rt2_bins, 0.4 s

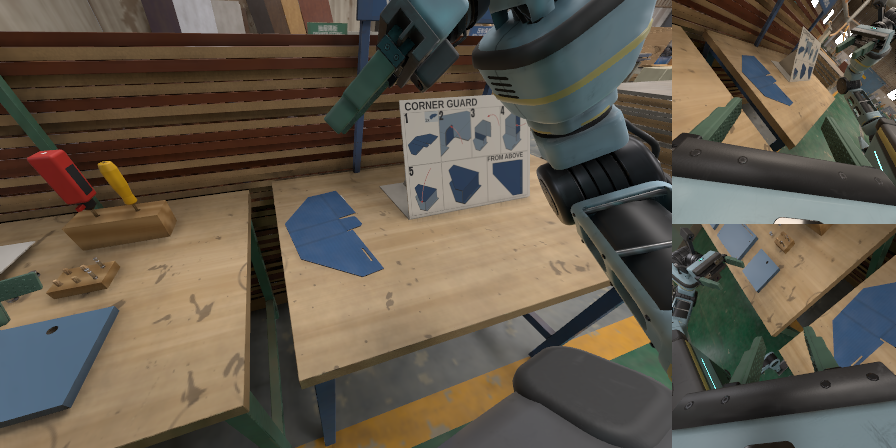R 477 -153 308, 16 67 -72, 81 -51 -29, 50. L 465 190 195, 35 -91 -19, -81 -40 43, 104. Base. Head -24 39. Camera 235 -35 374, 71 -32 -63, -41 -91 0

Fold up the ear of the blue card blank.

0 164 117 98 111 139 78 138 142 59 129 146 143 125 14 128 128 128 128 128
